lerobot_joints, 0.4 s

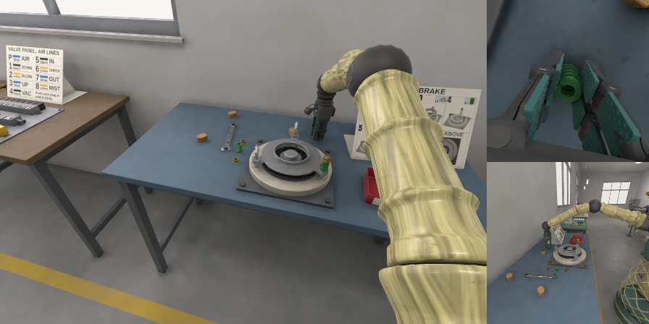R joints 112 22 -10 47 1 -64 81, 935 -605 31, -1 0 -100, 96 -26 -1, 22. Torso joints 568. Base. Camera 133 -25 609, 75 -22 -62, -28 -96 0
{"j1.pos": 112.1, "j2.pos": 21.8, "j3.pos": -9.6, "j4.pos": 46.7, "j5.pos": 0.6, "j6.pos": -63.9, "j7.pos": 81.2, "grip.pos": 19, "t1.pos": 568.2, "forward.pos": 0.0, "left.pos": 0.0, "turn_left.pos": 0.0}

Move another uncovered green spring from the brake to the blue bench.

{"j1.pos": 112.1, "j2.pos": 21.9, "j3.pos": -9.6, "j4.pos": 46.8, "j5.pos": 0.6, "j6.pos": -63.9, "j7.pos": 81.2, "grip.pos": 32, "t1.pos": 568.1, "forward.pos": 0.0, "left.pos": 0.0, "turn_left.pos": 0.0}
